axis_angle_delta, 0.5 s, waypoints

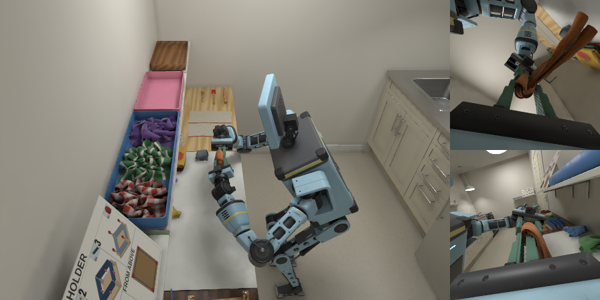R 453 -29 303, 1 100 1, 100 -1 -1, 6. L 464 7 301, -1 -100 0, 90 -1 -44, 38. Base. Camera 518 1239 1348, -5 -78 -62, -100 5 2

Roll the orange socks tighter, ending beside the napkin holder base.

right position: 0.0 0.0 0.0; gripper: 0.7
left position: 0.1 0.1 0.0; rotation: -0.27 -0.76 0.59 0.5; gripper: 3.2
base: 0.0 0.0 0.0
